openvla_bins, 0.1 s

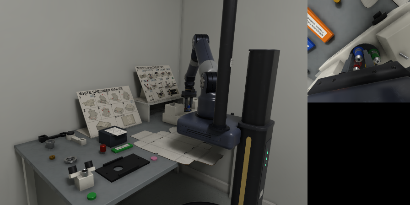R 269 29 1652, -2 98 22, -89 8 -45, 31. Base. Camera 1265, 2 -97 -22

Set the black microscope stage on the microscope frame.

126 114 120 129 123 126 80 128 128 128
